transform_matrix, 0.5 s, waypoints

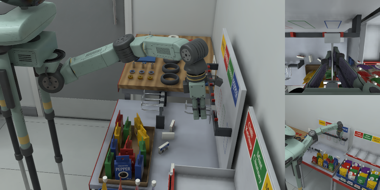R 857 -214 277, 17 0 -99, 0 -100 0, 3. Base. Camera 767 -1146 918, -11 85 -52, 99 12 0
matrix: 0.986 0.004 0.167 0.857 0.004 -1.000 0.003 -0.214 0.167 -0.002 -0.986 0.277; gripper: 0.003
base: 0.000 0.000 0.000

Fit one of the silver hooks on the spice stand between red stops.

matrix: 0.985 0.005 0.170 0.859 0.004 -1.000 0.003 -0.213 0.170 -0.002 -0.985 0.277; gripper: 0.000
